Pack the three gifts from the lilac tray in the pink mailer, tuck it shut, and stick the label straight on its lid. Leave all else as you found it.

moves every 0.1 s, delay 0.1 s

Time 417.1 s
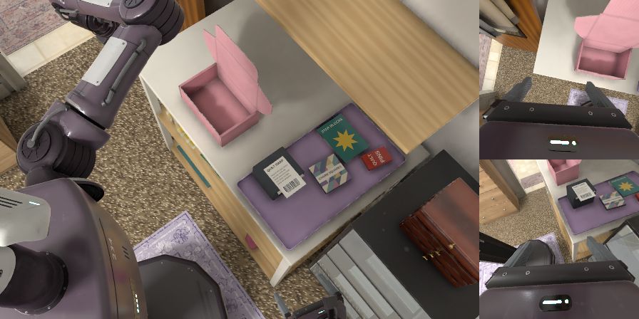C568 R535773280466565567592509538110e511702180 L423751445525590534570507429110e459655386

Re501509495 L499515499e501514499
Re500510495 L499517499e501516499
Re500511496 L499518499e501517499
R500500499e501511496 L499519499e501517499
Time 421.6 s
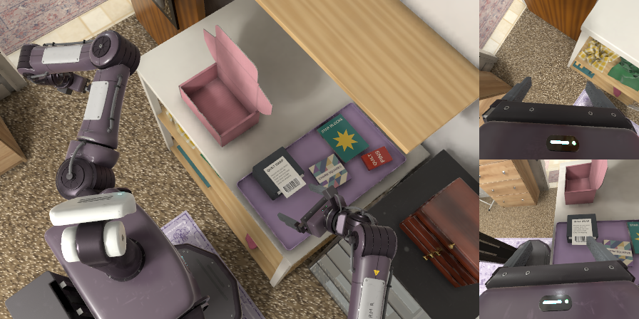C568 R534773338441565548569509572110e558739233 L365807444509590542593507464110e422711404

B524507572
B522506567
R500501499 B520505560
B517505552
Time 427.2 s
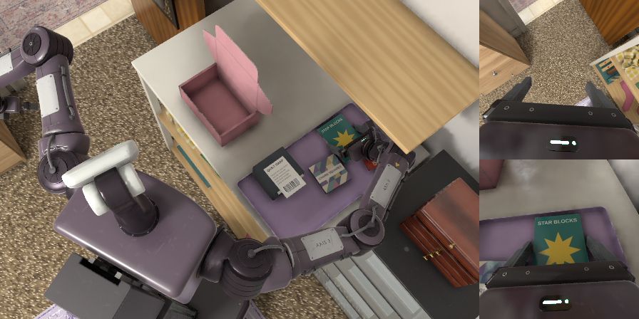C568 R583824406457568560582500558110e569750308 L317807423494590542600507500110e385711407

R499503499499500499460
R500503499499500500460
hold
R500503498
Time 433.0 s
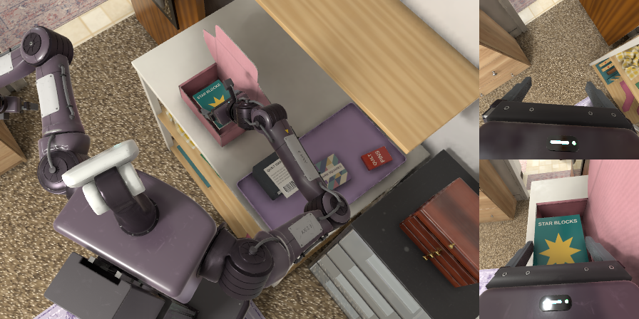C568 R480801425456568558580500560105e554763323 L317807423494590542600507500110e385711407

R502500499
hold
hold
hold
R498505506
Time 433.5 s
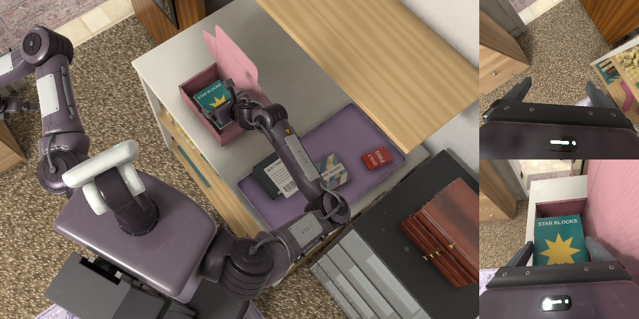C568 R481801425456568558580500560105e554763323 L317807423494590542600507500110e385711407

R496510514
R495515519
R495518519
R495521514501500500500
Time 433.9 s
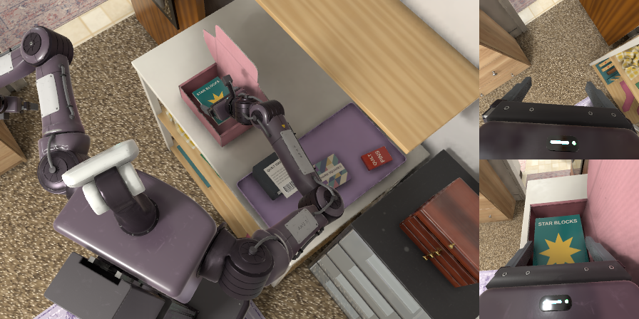C568 R479806432456568558580500560105e550764327 L317807423494590542600507500110e385711407

R496524508
R496525506
R496525505
R496522503
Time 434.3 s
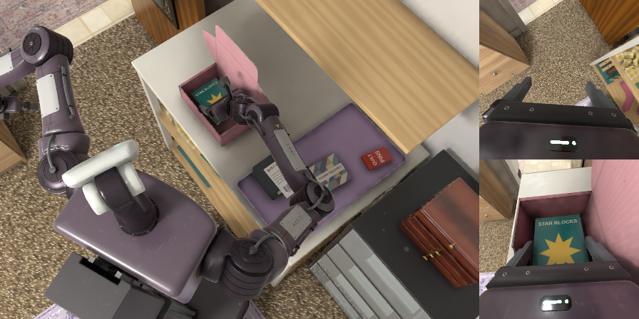C568 R477817437456568558580500560105e545766330 L317807423494590542600507500110e385711407

R498518502
R500514500
R500510499500500500510
R500506498
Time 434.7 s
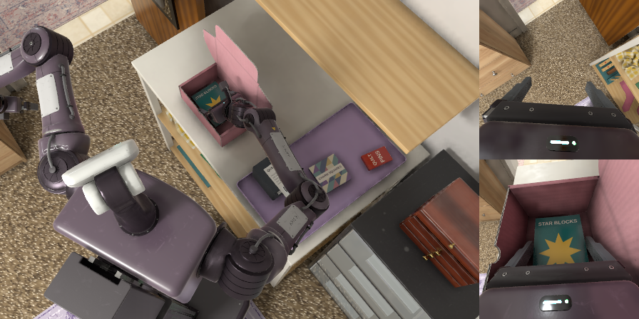C568 R476824438456568558580500560105e542768331 L317807423494590542600507500110e385711407

hold
hold
hold
hold
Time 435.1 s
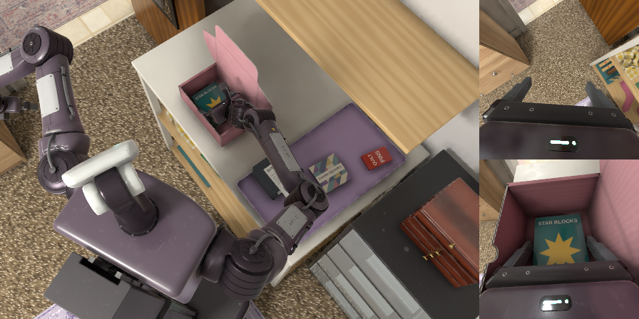C568 R476825438456568559580500560110e542769331 L317807423494590542600507500110e385711407

R501502499
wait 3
R501493498
R502483497
R504470494
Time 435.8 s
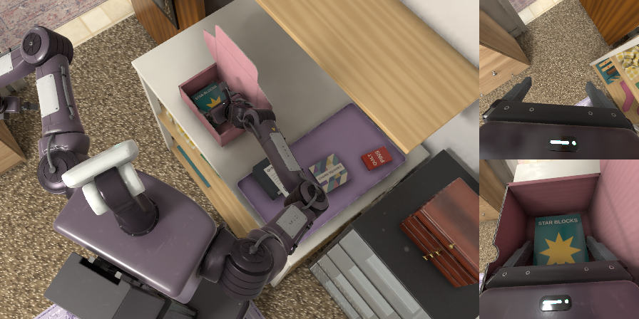C568 R476824437456568558580500560110e542768331 L317807423494590542600507500110e385711407

R507463489
R510462483
R512466476
R515475466e523496477
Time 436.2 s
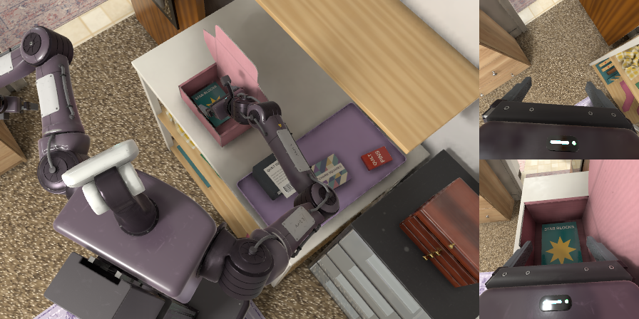C568 R479809433456568559580500560110e549764328 L317807423494590542600507500110e385711407

R517484457e524499469
R519492453499500500500
R520496452499501499500
R522499453498501499500
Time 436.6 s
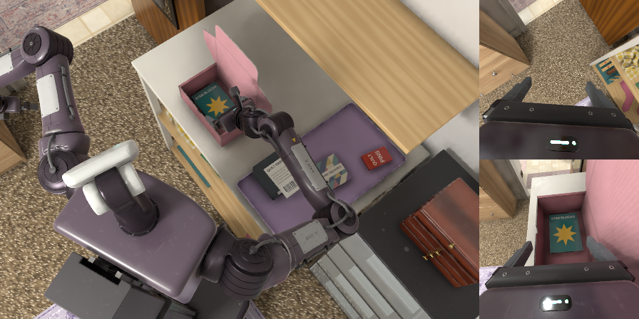C568 R486800416456568558580500560110e559763315 L317807423494590542600507500110e385711407

R525499455
R532500460499501500500
R538500465
R543500472500501501500
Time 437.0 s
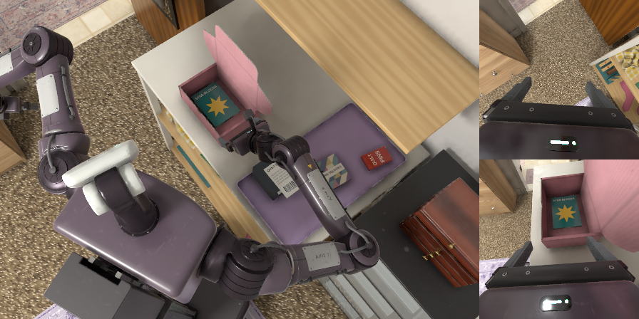C568 R497799397458570558581500558110e568759296 L317807423494590542600507500110e385711407

R546501478501502501500
R547501481
R547500481501501500500
R548500482501502501500
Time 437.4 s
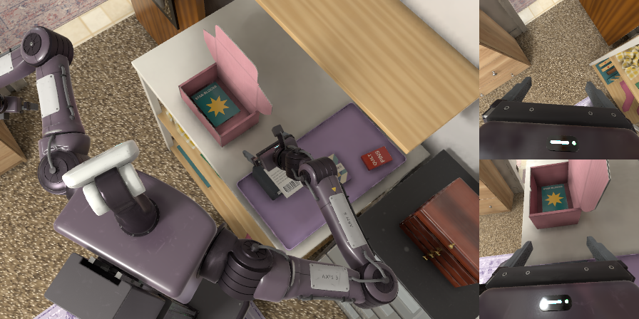C568 R517799387459569560582500557110e573750276 L317807423494590542600507500110e385711407

R548500482501502501500
R548500482
R548501482501502500500
R547502482
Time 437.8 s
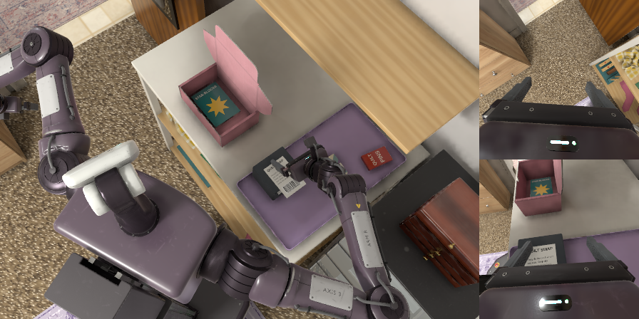C568 R538798379460568561584500555110e573739263 L317807423494590542600507500110e385711407

R545504482500501500500
R542510483497501499500
R539516484495502497500
R536520485494501496500
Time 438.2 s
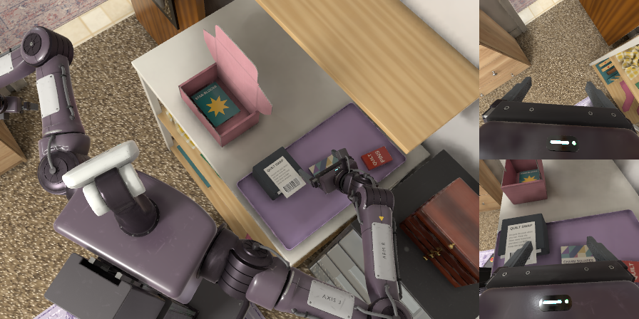C568 R558800372462569561585500553110e572733257 L317807423494590542600507500110e385711407

R532522485493501495500
R526519489493501496500
R519515492495500497500
R509508495497500498500
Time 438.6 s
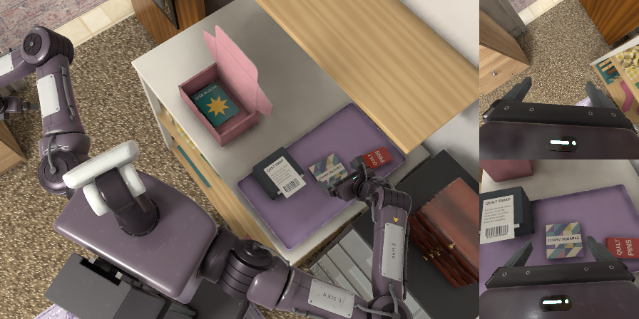C568 R573809366467577555586500551110e572735259 L317807423493590542600507500110e385711407

R503503497
hold
hold
hold
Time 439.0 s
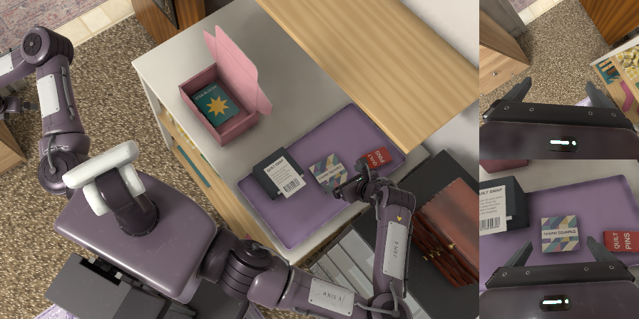C568 R575811365468579553586500551110e573736260 L317807423493590542600507500110e385711407

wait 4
R499500500
hold
hold
hold
R496507504
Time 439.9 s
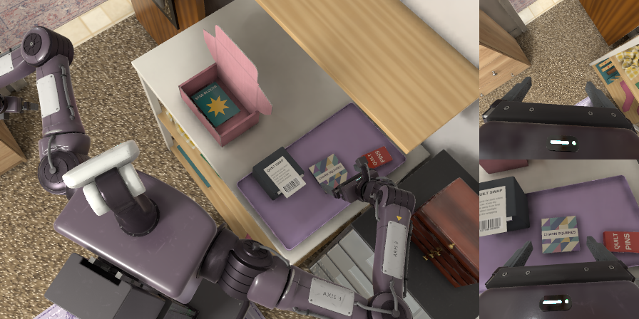C568 R575810365468579553586500551110e573736260 L317807423493590542600507500110e385711407

R493514509
R491519514
R491521516
R492521514
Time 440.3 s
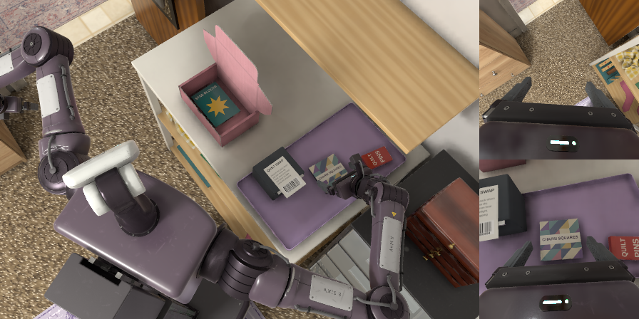C568 R572817370468579553586500552110e573740263 L317807423493590542600507500110e385711407

R494519510
R496516505
R498513502
R499508500
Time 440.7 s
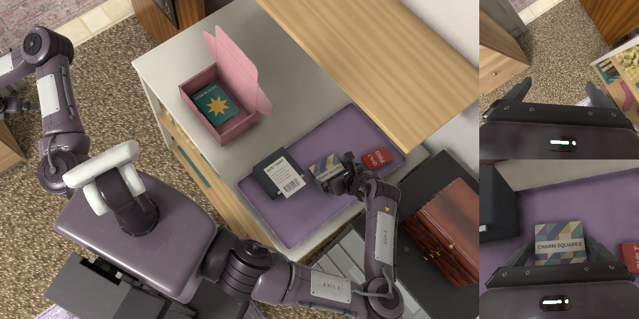C568 R570824374468579553586500551110e573746268 L317807423493590542600507500110e385711407

hold
R500503499500500500460
R500503499500500500460
R500503499500500500460
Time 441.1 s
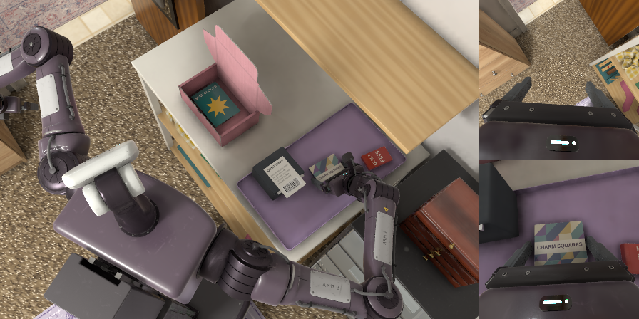C568 R570825374468578553586500552110e573747269 L317807423494590542600507500110e385711407

R500503499500500500460
R500503499499500500490
R500503499499500499490
R500503499500500499490
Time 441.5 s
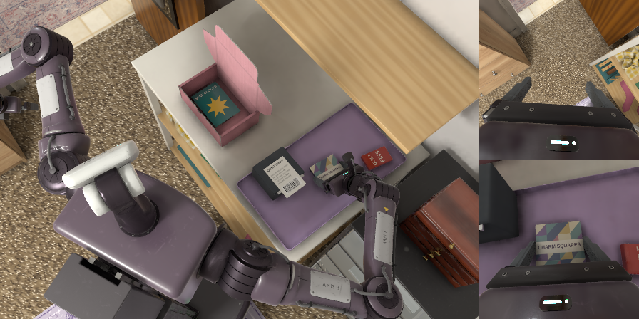C568 R570825374468578553586500552093e573747269 L317807423494590542600507500110e385711407

R500503499500500500490
R500503499499500500490
R500503499500500499490
hold
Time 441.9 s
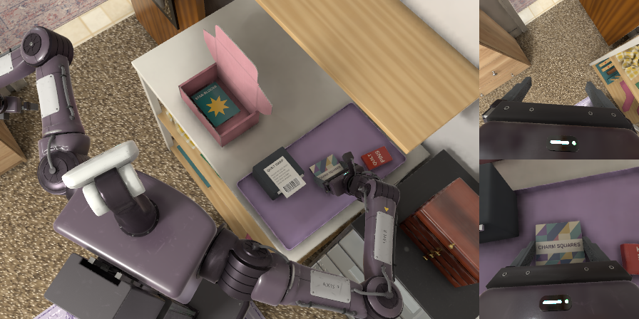C568 R570825374468578553586500552092e573747269 L317807423494590542600507500110e385711407

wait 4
R500494499501500500500
R499483499502500501500
R499471501506500504500
R498464501511500507500
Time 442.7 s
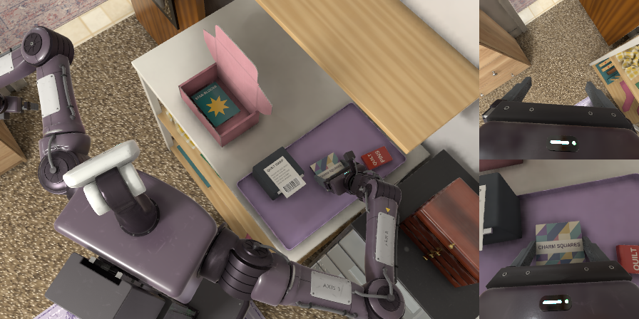C568 R569820375467577555586500552092e573745268 L317807423493590542600507500110e385711407

R500459499513500508500
R500458497514499508500
R493463498512499507500
R482471499507499505500
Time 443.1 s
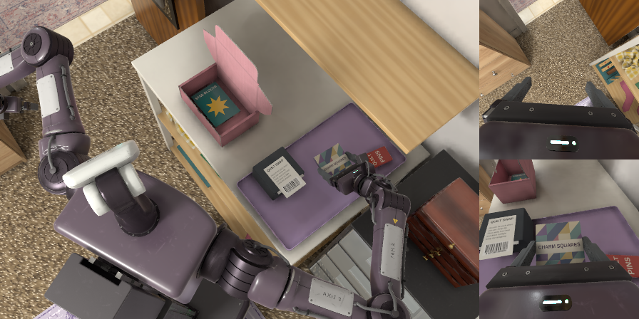C568 R569802374459561568585500552092e572737259 L317807423493590542600507500110e385711407

R469485505502499501500
R458498512499499498500
R453503515497499498500
R453504515496498498500
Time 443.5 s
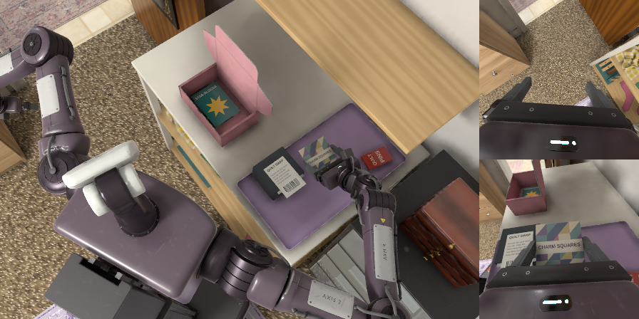C568 R554797378457559568585500553092e572734257 L317807423493590542600507500110e385711407

R453504514496498497500e503518520
R453504514496499497500e503517523
R453503514496499497500
R453504514496498497500
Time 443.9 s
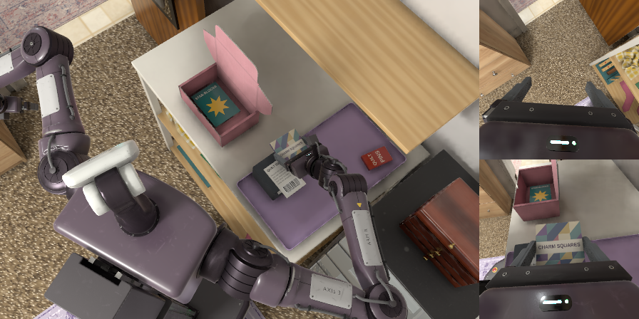C568 R533798385458565564583500555092e573742265 L317807423493590542600507500110e385711407

R453504514496498497500
R453504515496498497500
R455503517496499498500
R458503520497499498500
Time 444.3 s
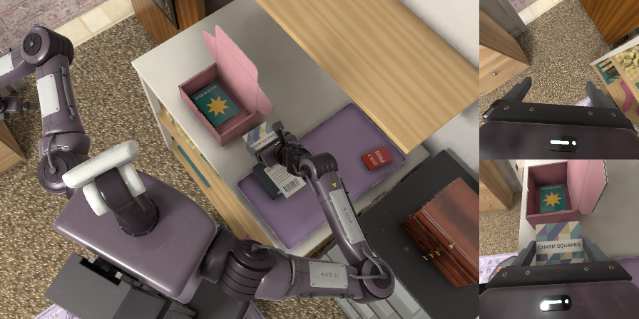C568 R513800392459570558582500558092e572753281 L317807423493590542600507500110e385711407

R461503524497498498500
R466502527497499498500
R470502531498499498500
R474502533498499498500
